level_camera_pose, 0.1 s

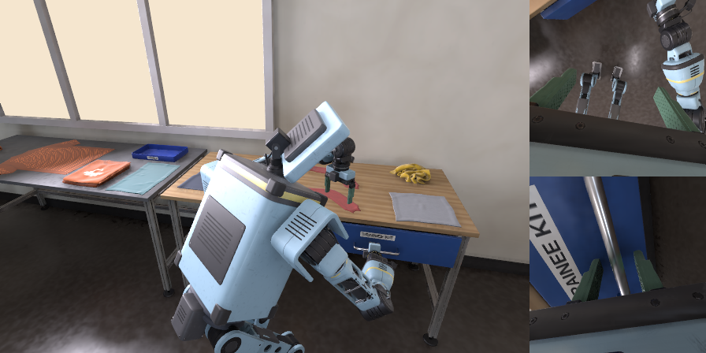R 495 988 1180, 23 39 89, -11 92 -38, 45. L 287 628 1096, -1 100 0, 58 0 -81, 110. Base. Camera 1031, -1 44 90, 100 3 0
R624747545523539589489592462045 L572657524499600500558500419110 B500500500

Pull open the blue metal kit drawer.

R624747545523539589489592462007
